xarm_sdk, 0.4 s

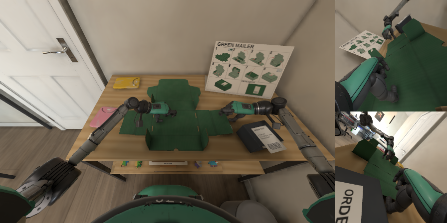R 480 -299 25, 11 45 -89, 16 87 47, 30, tips 16 16 107, 16 78 107, 6 44 74, -10 40 66, -22 39 60. L 480 4 10, 9 -31 -95, -21 92 -32, 31, tips 16 -15 107, 16 -78 108, 6 -44 74, -10 -40 66, -21 -39 60. Base. Head 1 45. Camera 120 -1 517, 63 1 -77, 1 -100 0
right.set_servo_cartesian([479.9, -299.1, 24.9, 152.3, 1.0, 168.8])
right.set_gripper_position(265)
right.move_thumb(15.6, 15.7, 106.9)
right.move_index(16.0, 77.6, 107.1)
right.move_middle(6.3, 43.6, 74.4)
right.move_ring(-9.9, 40.4, 66.4)
right.move_little(-21.6, 39.1, 60.1)
left.set_servo_cartesian([479.9, 3.9, 10.1, -161.1, 1.0, -166.9])
left.set_gripper_position(271)
left.move_thumb(16.2, -15.3, 106.9)
left.move_index(15.9, -78.1, 107.7)
left.move_middle(6.0, -43.8, 74.3)
left.move_ring(-9.6, -40.0, 66.3)
left.move_little(-21.4, -39.0, 59.6)
base.move(0.0, 0.0, 0.0)
head.move(0.7, 45.2)

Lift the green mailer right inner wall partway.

right.set_servo_cartesian([480.9, -290.2, 36.0, 149.9, 0.6, 168.8])
right.set_gripper_position(241)
right.move_thumb(17.8, 18.0, 105.6)
right.move_index(15.5, 77.6, 107.0)
right.move_middle(6.3, 43.7, 74.4)
right.move_little(-21.0, 39.0, 59.3)
left.set_servo_cartesian([478.7, 3.9, -2.5, -160.1, 0.3, -167.1])
left.set_gripper_position(291)
left.move_thumb(17.3, -11.5, 106.0)
left.move_index(15.6, -78.1, 107.7)
left.move_middle(6.0, -43.3, 74.3)
left.move_ring(-9.6, -40.8, 66.3)
left.move_little(-21.0, -39.0, 59.8)
base.move(0.0, 0.1, 0.0)
head.move(0.5, 45.2)
